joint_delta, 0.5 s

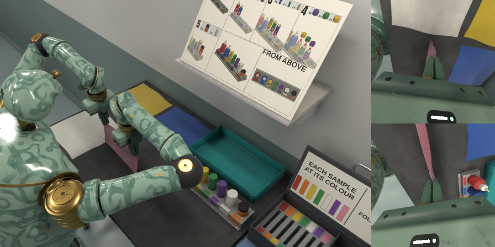R joints 115 34 -77 126 -121 125 -37, 409 -110 147, 5 -1 -100, 100 -4 5, 2. L joints 135 33 -100 123 141 -99 25, 422 102 146, 5 0 -100, 100 -4 5, 2. Torso joints 176. Base. Camera 11 -803 962, 51 55 -66, 73 -68 0

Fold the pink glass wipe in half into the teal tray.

R552489447401432456415498 L486493508414402484454498 B500500500
